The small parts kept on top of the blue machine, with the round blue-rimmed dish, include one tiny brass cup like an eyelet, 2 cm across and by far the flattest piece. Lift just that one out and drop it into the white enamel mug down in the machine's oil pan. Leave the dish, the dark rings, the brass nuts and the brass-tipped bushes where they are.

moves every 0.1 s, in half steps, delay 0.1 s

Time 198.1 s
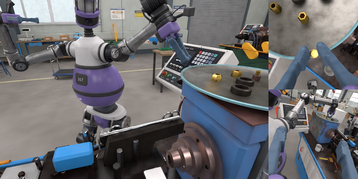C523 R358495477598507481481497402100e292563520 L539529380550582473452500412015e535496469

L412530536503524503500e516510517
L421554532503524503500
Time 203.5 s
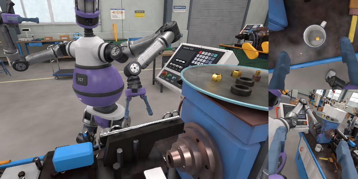C523 R358495477598507481481497402100e292563520 L502598398513588454404500472099e546513472

done
